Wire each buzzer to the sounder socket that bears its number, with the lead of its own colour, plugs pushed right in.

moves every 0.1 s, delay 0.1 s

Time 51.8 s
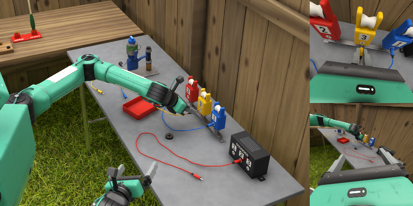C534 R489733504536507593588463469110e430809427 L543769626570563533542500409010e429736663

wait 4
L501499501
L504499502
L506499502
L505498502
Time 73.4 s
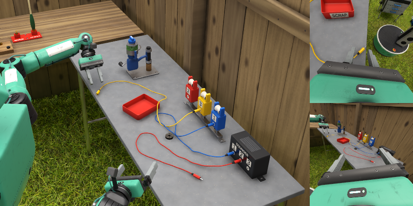C534 R489733504536507593588463469110e429809427 L432774690529566431408500461040e342745672

L501511489501504500500
L502516486500504500500
L502518487500504500500e502505500
L502517491
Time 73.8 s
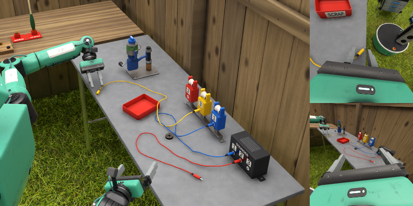C534 R489733504536507593588463469110e429809427 L433779686526566430406500465036e341745672

L501513495
L500506497
hold
hold
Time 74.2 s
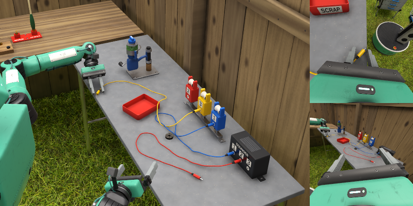C534 R489733504536507593588463469110e429809427 L434785684524566429405500467036e342747672

hold
hold
hold
L499500499500500500464
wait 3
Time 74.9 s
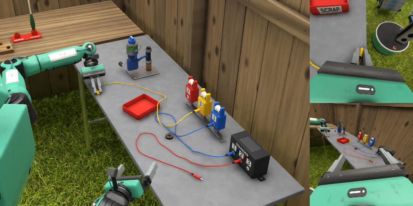C534 R489733504536507593588463469110e429809427 L433785683524566429405500468010e342747672

L501493499
L502483499500498499500
L507468497500494499500
L513455496500488500500e499499500
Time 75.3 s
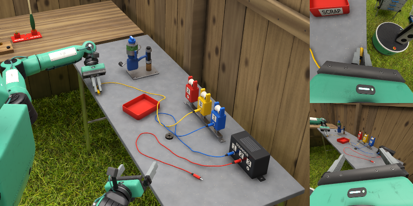C534 R490733504536507593588463469110e429809427 L434782683525566429406500467010e342746672

L523451495500484500500e503500501
L532455494500482500500
L541465493500481499500
L548476491499481499500
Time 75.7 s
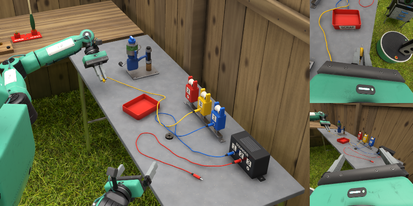C534 R489733504536507593588463469110e429809427 L446762682541567438417500445010e344744673

L553485490499481499500
L556492490500481500500e523492507
L557496489500482500500e527494507
L557497489500482499500e530492507
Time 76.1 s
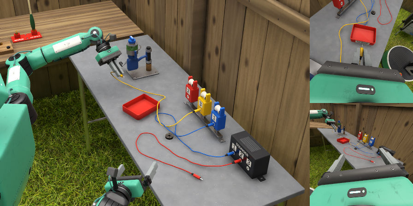C534 R489733504536507593588463469110e429809427 L465757678555567449432500427010e350742675

L556497486500482499500e530490506
L553497483500483499500
L551497479500484499500
L550497474500485500500
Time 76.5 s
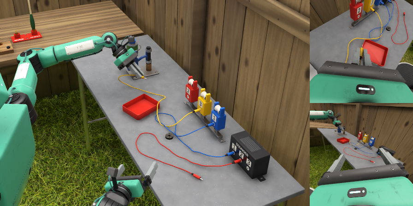C534 R489733504536507593588463469110e429809427 L489756673566566464453500412010e363738678

L547497469500486500500
L544498465500487500500
L540497462500488500500
L536497458500490500500
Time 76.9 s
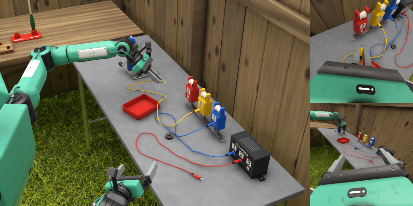C534 R489733504536507593588463469110e429809427 L509755661572566479472500404010e378734679

L533497456500491500500
L530498454500491500500
L528498452500492500500e544491489
L527497451500493500500e545488487
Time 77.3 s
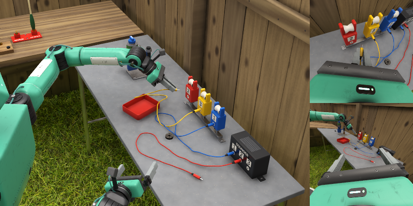C534 R489733504536507593588463469110e429809427 L524754643574567489485500401010e396731676

L527496451500493500500
L527498452500492500500
L526499451500492500500
L525498451500493500500
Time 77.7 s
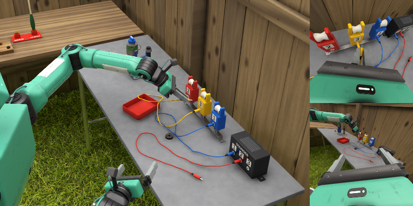C534 R489733504536507593588463469110e429809427 L536754623575567498496500400010e415727670

L524499450500493500500e547491471
L523500450500493500500e547491467
L521500448500492499500e546494464
L520501448500492500500e544495461
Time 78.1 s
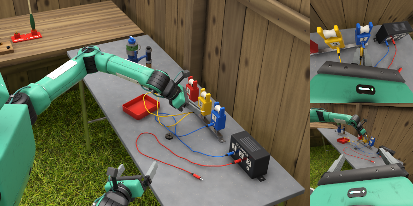C534 R489733504536507593588463469110e429809427 L547754602574567505507500400010e434724658

L519502448500493500500e542496458
L518502448500493500500e539497456
L516503447500493500500e537498453
L515504447500493500500e535498449
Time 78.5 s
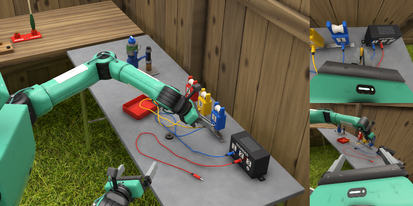C534 R489733504536507593588463469110e429808427 L556755581573566514518500402010e452722641

L515506447500493500500e531500448
L515507448500493500500e530502443
L516512450500492500500e526506442
L516521455500492500500e522512443
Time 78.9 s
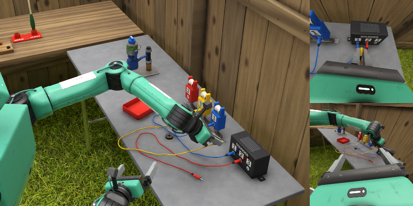C534 R489733503536507593588463469110e429808427 L563757559571567522528500404010e465721619

L517532464500492499500e518518447
L518541475500492499500
L518538487500494500500
L519524499500497500500
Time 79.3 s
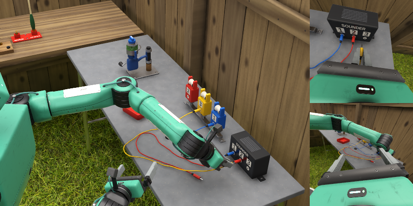C534 R489733503536507593588463469110e429808427 L571770543569566530540500408010e472728597

L516510505
L508503505
hold
L500498501
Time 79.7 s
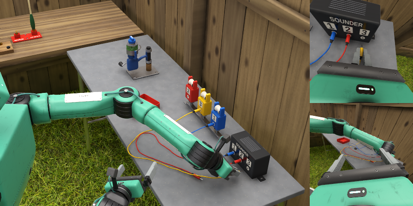C534 R489733503536507593588463469110e429808427 L577777543568566532542500409010e474732591

hold
hold
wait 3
L498499501
hold
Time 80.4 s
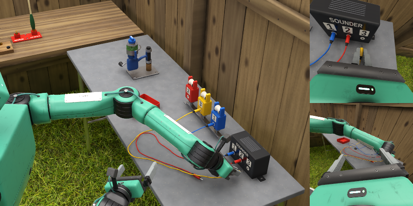C534 R489733503536507593588463469110e429808427 L577777543568566532542500409010e474732591

L498499501
hold
hold
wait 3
L505498504
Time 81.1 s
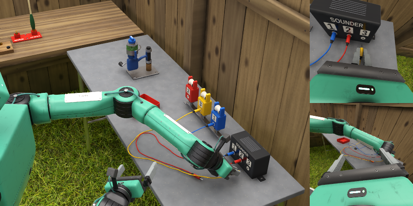C534 R489733503536507593588463469110e429808427 L577777543568566532542500409010e474732591

L511497507500499500500
L511498507
L508499505
L507499505
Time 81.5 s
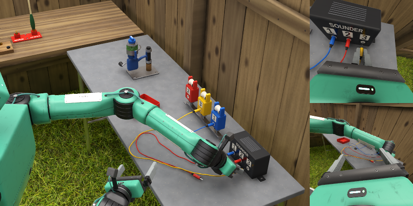C534 R489733503536507593588463469110e429808427 L581777545567566533543501410010e474732589

L506498504
hold
hold
hold
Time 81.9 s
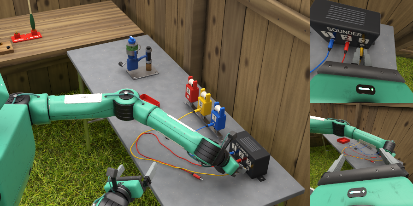C534 R489733503536507593588463469110e429808427 L583776546567567532543500410010e474733588

hold
L504499504
L509499506
L511499507
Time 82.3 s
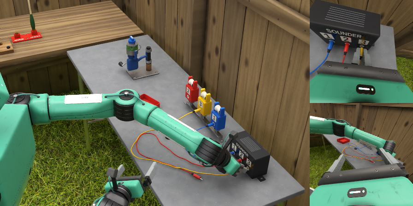C534 R489733503536507593588463469110e429808427 L584776547567567532543500410010e474733587

L512500507500500499500
L509499506
hold
L504499504
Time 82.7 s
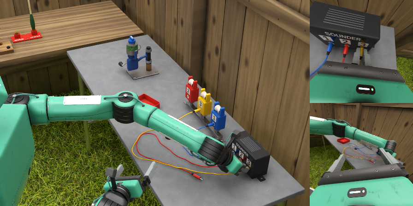C534 R489732503536507593587463469110e429808427 L585776547566568532543501410010e474733584

L499499501
L498499501
L498499501
hold
